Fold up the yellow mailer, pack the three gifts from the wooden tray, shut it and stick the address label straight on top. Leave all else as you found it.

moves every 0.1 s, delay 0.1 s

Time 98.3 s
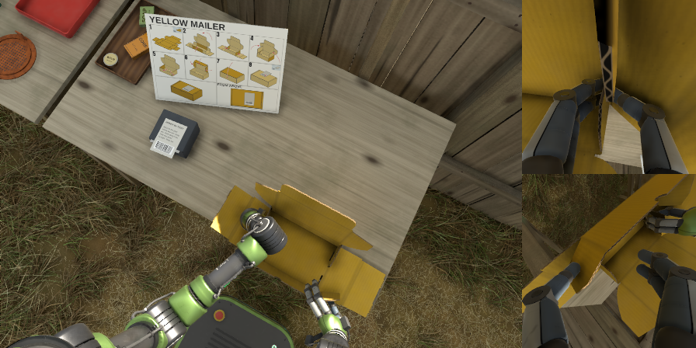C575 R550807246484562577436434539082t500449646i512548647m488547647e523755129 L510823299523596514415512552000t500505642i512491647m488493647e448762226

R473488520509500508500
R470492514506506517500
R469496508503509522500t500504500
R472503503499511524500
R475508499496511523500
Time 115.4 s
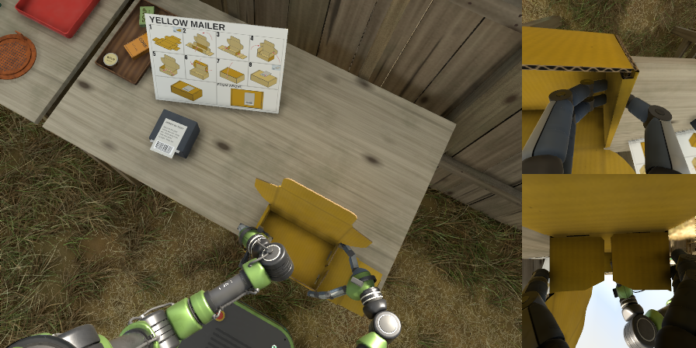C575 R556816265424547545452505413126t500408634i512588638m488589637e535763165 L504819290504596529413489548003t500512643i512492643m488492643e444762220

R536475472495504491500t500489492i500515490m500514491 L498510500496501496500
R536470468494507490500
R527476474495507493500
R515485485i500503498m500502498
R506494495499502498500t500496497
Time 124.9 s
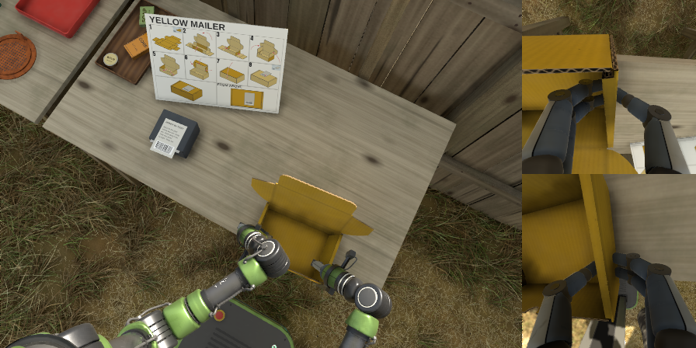C575 R556818264492596527589519458015t500481645i512512644m488514644e535763166 L504819290509596526413496548003t500511642i512490644m488492643e443762220

R500499500502501505500
R500499500503500507500t500521490i500485494m500485494
R500499500504500507500
R500499500503500506500t500515493i500487495m500486495
Ri500487495m500486495
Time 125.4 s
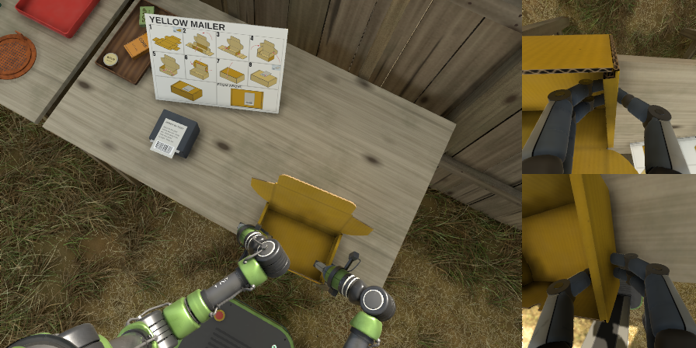C575 R557818264485594530587527458005t500488643i512509643m488511643e536763167 L504819290509596526413495548003t500511642i512490644m488492643e443762220

Rt500515493
R498500501
hold
hold
R496502501495500490500t500513494i500490495m500488496
R495505502490500480500t500511495i500491496m500490497
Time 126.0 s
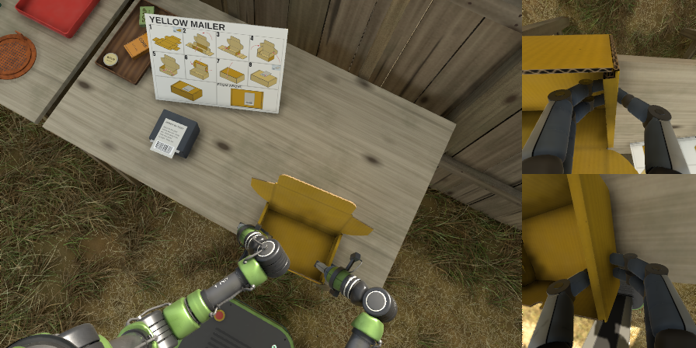C575 R557818264484594530586528458005t500488643i512508643m488511643e536763167 L504819290509596526413495548003t500511642i512490644m488492643e443762220

R495506502489500476500t500509496i500492496m500491497
R496508502490500478500t500508497i500493497m500492498
R496510502492500482500t500507498
R497512501492500485500t500506498i500493498m500493498
R497512501494500488500
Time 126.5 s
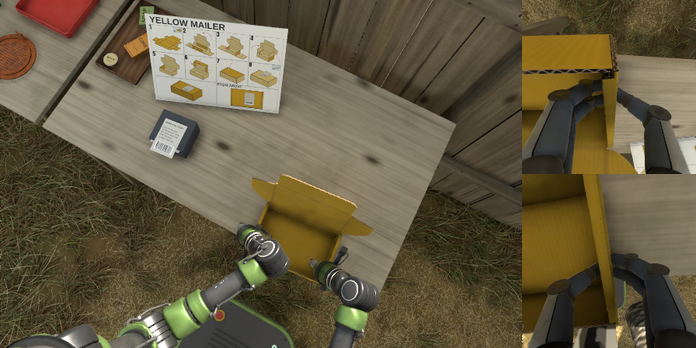C575 R557819264513598517590495456005t500488643i512510643m488511644e535763167 L504819290509596526413495548003t500511642i512490644m488492643e443762220

R498511501495500491500t500505499
R498511501496500492500
R498512500496500494500
R498510500m500494498
R498508500498500498500t500504499
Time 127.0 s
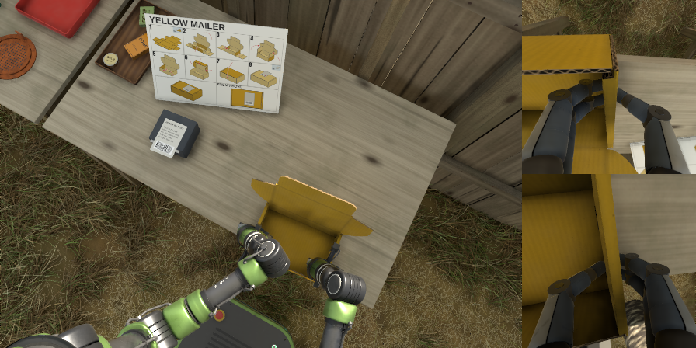C575 R557822264523596512589484457005t500489643i512510644m488511644e535763168 L504819290509596526413495548003t500511642i512490644m488492643e443762220

hold
hold
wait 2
R499501499 L498504498
R498499499 L499498499500500500500
R495498503t500506498i500489496m500492497 L497498504
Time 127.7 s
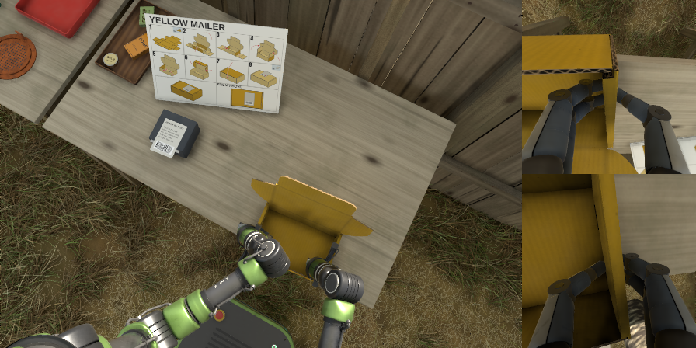C575 R557822264524596511589483457006t500488643i512510644m488511644e535763168 L504819290509596526413495548004t500511642i512489644m488492643e443763220

R491499509500501500500 L493498511500501500500
R485499518500502500500m500491497 L487499521500502500500
R479499526500503500500 L482499531500503500500
R474499534500504500500t500506498 L479499539500504500500
R471500537500504500500t500502500i500493498m500495499 L476499544501505500500
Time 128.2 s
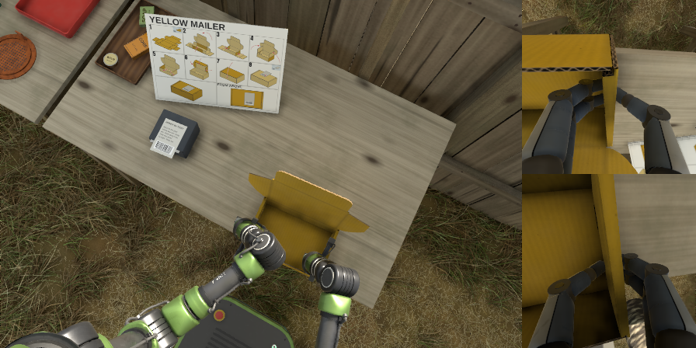C575 R553822269524596510588483455005t500488644i512510644m488510644e536763171 L501818296510596525413496550004t500511643i512489644m488491644e442763220

R471500539500504500500 L476499545501505500500
R472500537500503500500t500504499i500492497m500494498 L477500543501504500500
R475500532501503500500t500506498i500490496m500493497 L480500537501503500500
R479500527501503500500t500507497i500489495m500491496 L483500531501503500500
R484500519 L487499523
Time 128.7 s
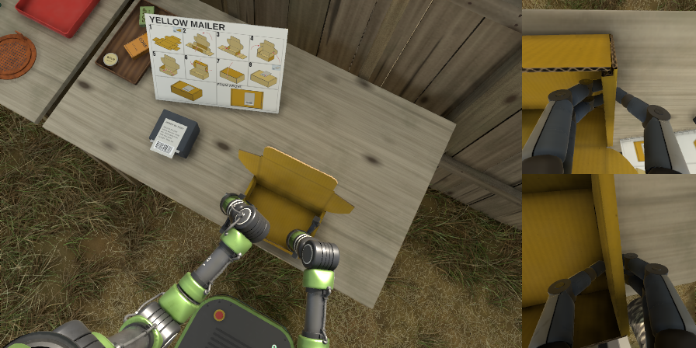C575 R542822285525596508585482450006t500488644i512510645m488510645e536760186 L491818314512596524416496555004t500511643i512489644m488491644e444762225

R489500513t500508498i500487495m500490496 L491499515
R494500507 L495499508500501501500
R497500503
Rt500508497i500488494
hold
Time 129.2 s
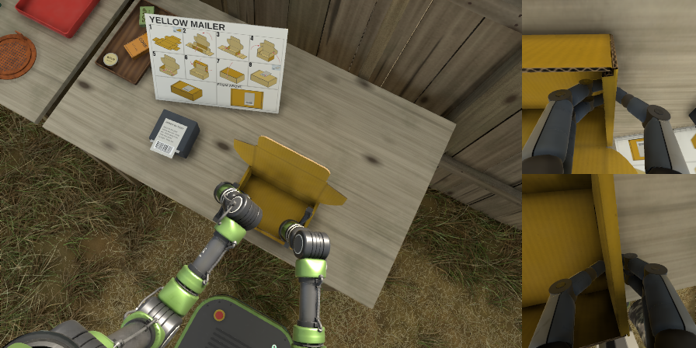C575 R538822289525596508584483449005t500488645i512510645m488510645e535759189 L488818320512596524417496556004t500511643i512489644m488491644e445762227

hold
R500499499
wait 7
Rt500505498i500491496m500493497
R500500499t500501499i500497499m500498499
R500501499t500499500i500501500m500501500
Rt500498500i500502500m500502500
Rt500497500i500503500m500503500
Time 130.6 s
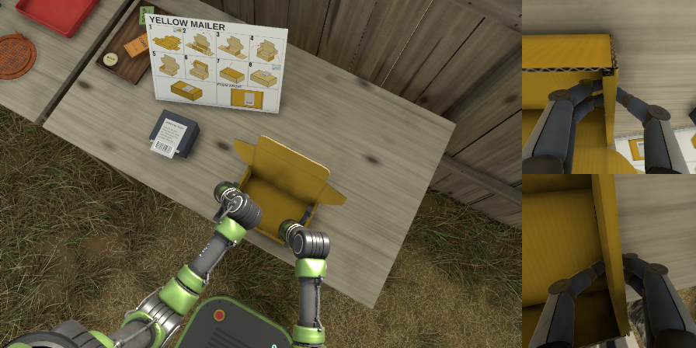C575 R538822289525596509584483449008t500487644i512511645m488512645e535759189 L488818320512596524417496556004t500511643i512489644m488491644e445762227

Rt500495500i500504500m500504500
Rt500490501i500511501m500511501
Li500515494m500513494
hold
Rt500497500
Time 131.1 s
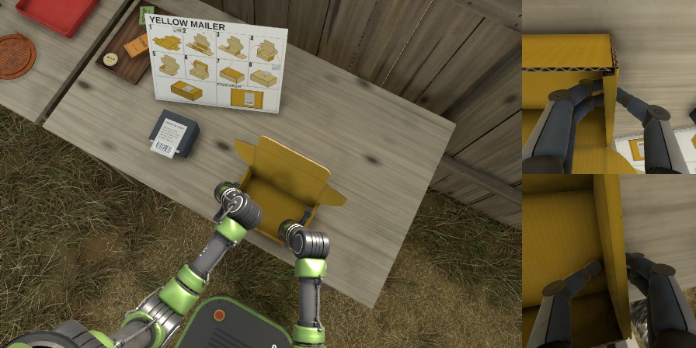C575 R538822289525596509584483449028t500477645i512521646m488522646e535759189 L488818320512596524417496556004t500511643i512489645m488491644e445762227

hold
R500499499
hold
R500498499
R500495499
R500487499
R500476499
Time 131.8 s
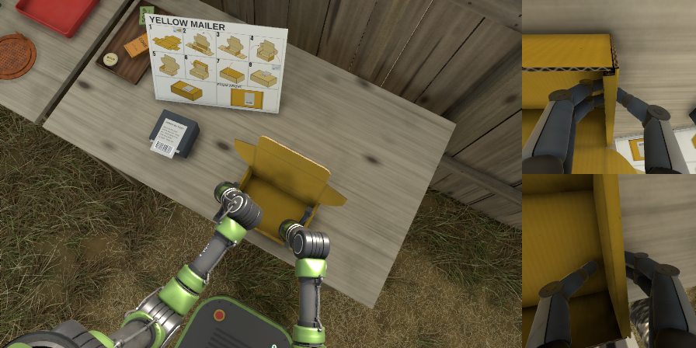C575 R538822289525596509584483449031t500475645i512523646m488524646e535759189 L488818320512596524417496556004t500511643i512489645m488491644e445762227

R500463499
R500454499
R500452499
R500454500500501501500
R503460502501505504500
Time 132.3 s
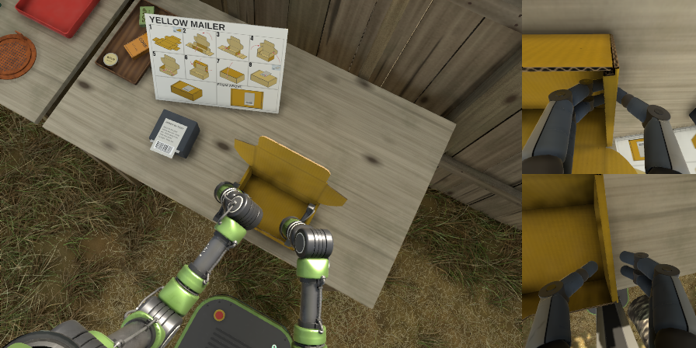C575 R538808289525596509584483449031t500475645i512523646m488524646e535759189 L488818320512596524417496556004t500511643i512489645m488491644e445762227

R505466505503509508500
R508472508505512513500
R510476510507515517500
R512478511508516521500
R513479511509517523500
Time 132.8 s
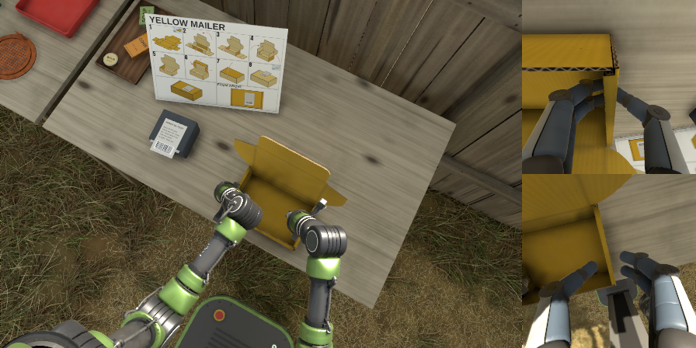C575 R540795292514598511579495439031t500475645i512523646m488524646e537759191 L488818320512596524417496556004t500511643i512489645m488491644e445762227

R514479512509517524500
R515479511509516525500
R516479511509515526500
R517479510509514527500
R517478509509513527500
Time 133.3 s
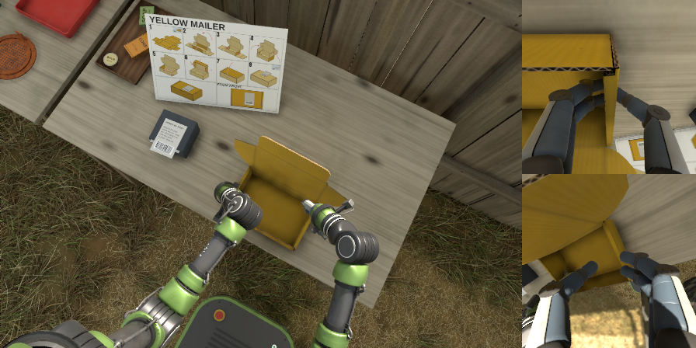C575 R545786298482595524557530424031t500475645i512523646m488524646e542759190 L488818320512596524417496556004t500511643i512489645m488491644e445762227

R517477508509513528500
R517476507509511528500
R517475507509511529500
R517474509508510529500
R516474511507510531500
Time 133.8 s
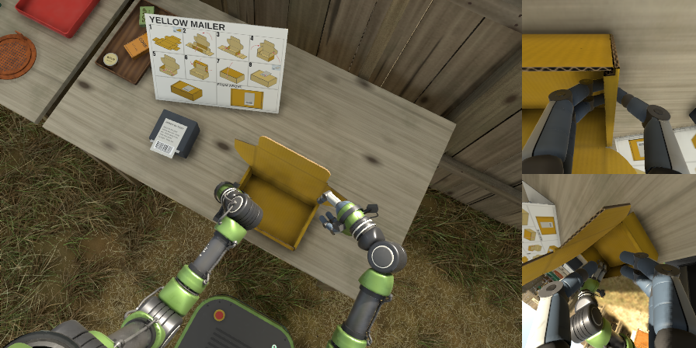C575 R551776302452578540527556422031t500475645i512523646m488524646e546759189 L488818320512596524417496556004t500511643i512489645m488491644e445762227

R516473513505510533500
R515473516502511535500
R513473519498511539500
R511473521495510542500
R507473523491508546500
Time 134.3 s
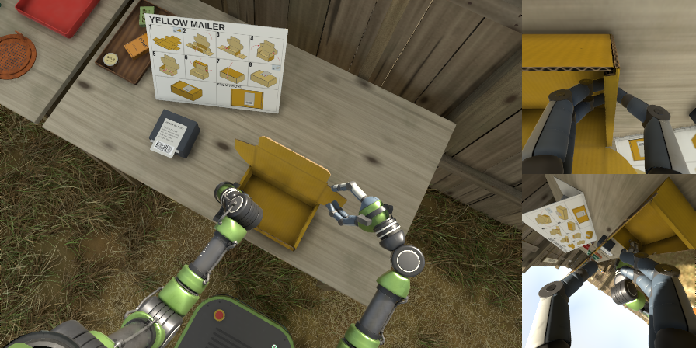C575 R557765308428548551486562422031t500475645i512523646m488524646e551757192 L488818320512596524417496556004t500511643i512489645m488491644e445762227

R504476523489505545500
R502482517492503533500
hold
hold
hold
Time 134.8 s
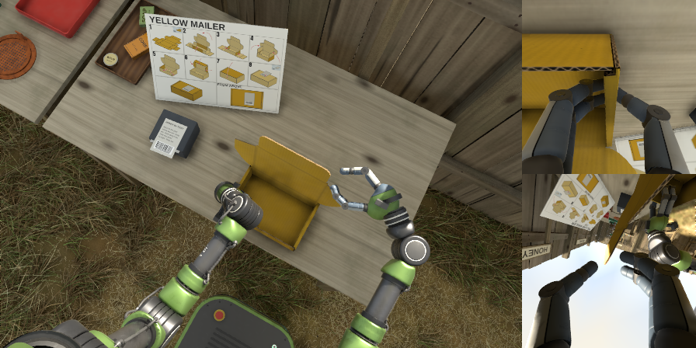C575 R558757316416517552457539419031t500475645i512523646m488524646e554754197 L488818320512596524417496556004t500511643i512489645m488491644e445762227

hold
hold
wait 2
R499499498
R499498497
hold
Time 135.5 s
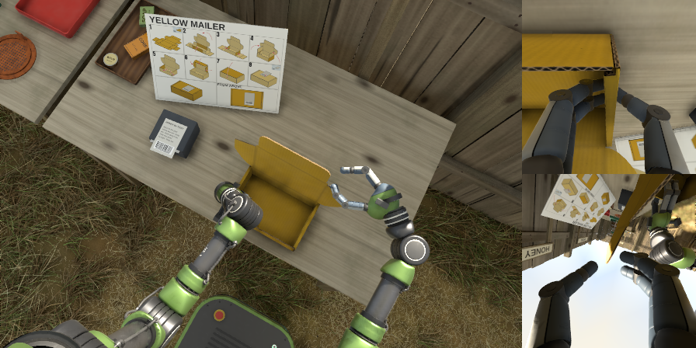C575 R558757316416515552456539419031t500475645i512523646m488524646e553754197 L488818320512596524417496556004t500511643i512489645m488491644e445762227

hold
hold
R498500500
R489502505499501501500t500505500i500495500m500495500
R480504510498501501500
